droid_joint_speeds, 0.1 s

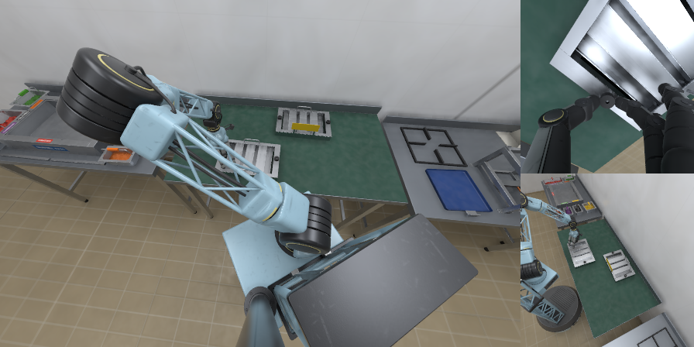R joints -50 50 -52 115 57 46 138, 641 103 64, 0 1 -100, -100 -8 0, 24, tips 0 -24 176, 30 95 177, 0 23 178, -30 94 177. Torso joints 550. Base. Camera 1 174 836, 46 -23 -86, -44 -90 0

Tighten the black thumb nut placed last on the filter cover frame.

[0.05, -0.13, 0.09, 0.00, -0.20, -0.06, -0.56, 0.82, 0.000, -0.027, 0.000, 0.000, 0.022, -0.011, 0.000, 0.030, 0.000, 0.000, 0.022, -0.011, 0.000, 0.000, 0.000, 0.00]
